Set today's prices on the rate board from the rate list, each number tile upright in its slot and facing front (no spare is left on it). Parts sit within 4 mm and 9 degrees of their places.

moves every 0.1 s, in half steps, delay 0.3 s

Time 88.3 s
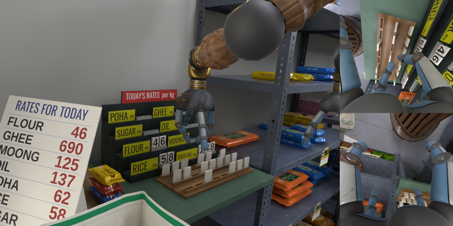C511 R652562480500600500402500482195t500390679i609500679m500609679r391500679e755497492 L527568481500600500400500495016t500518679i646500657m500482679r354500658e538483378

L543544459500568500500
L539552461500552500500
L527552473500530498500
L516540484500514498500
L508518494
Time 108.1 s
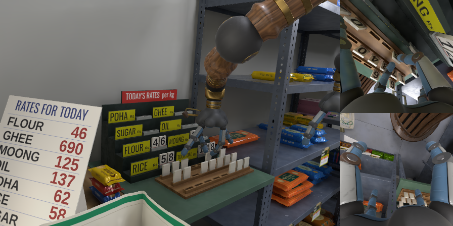C511 R652562480500600500402500482195t500390679i609500679m500609679r391500679e755497492 L548590513500600500436500577015t500517678i646500657m500483679r356500659e541485414

Lt500496500m500504500
Lt500496500m500505500
Lt500495500m500505500
Lt500500499m500502499
Lt500497498i496500503m500506496r499500499
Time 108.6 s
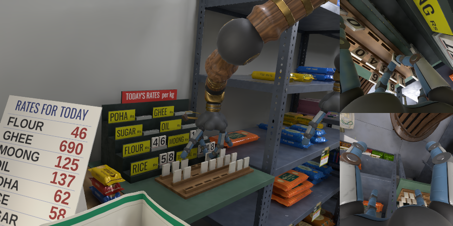C511 R652562480500600500402500482195t500390679i609500679m500609679r391500679e755497492 L548592513500600500436500577006t500513679i646500657m500487679r357500660e542486414

Lt500497497i493500506m500507495r503500502
L502496498t500495498i492500506m500507496r505500504
L502492498i492500506r505500504
L502474498500498500500i492500506m500506497
L502456498500492500500i493500505e486484500
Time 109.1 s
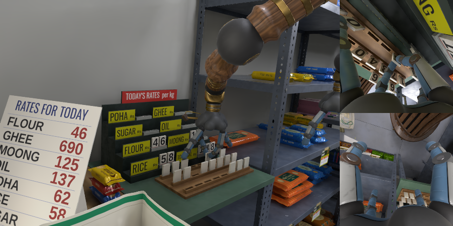C511 R652562480500600500402500482195t500390679i609500679m500609679r391500679e755497492 L548592513500600500436500577003t500512679i642500661m500489679r360500663e542487414

L504440502500480500500i493500505r499500499
L508434506500468500500i493500505
L508444508500450500500
L508460510498434500500
L510468512498424500500
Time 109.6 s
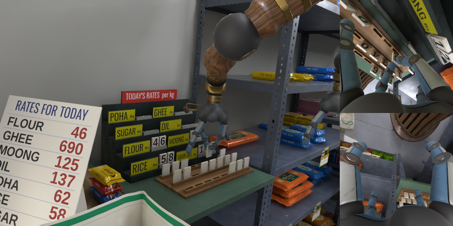C511 R652562480500600500402500482195t500390679i609500679m500609679r391500679e755497492 L548582513500600500428500569003t500511679i631500668m500489679r367500668e539484412

L512470514500420500500
L512470516500418500500
L510472516500418500500
L510474518500418500500e525518525
L509476520498418500500
